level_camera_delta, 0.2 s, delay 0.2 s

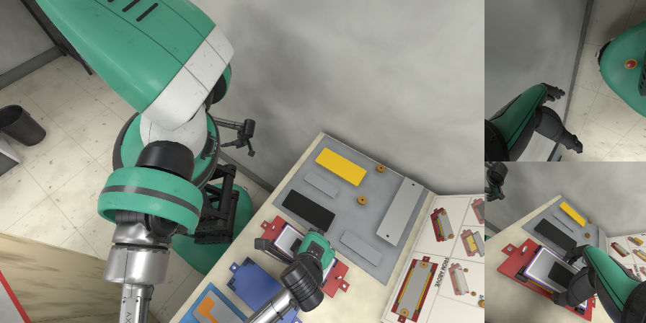R 141 673 113, 0 100 0, 62 0 78, 67, tips 15 6 124, 23 88 125, 6 88 125, -10 43 56, -22 42 51. L -94 969 665, -80 60 9, -57 -69 -44, 96, tips 15 12 123, 21 -106 124, 4 -106 125, -13 -107 122, -28 -104 102. Base. Camera 1574, -3 86 51, 100 4 0

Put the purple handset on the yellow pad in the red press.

R500512500500500500485t501516499i499492500m500492499r500500500l501500500 L500500500 B500500500
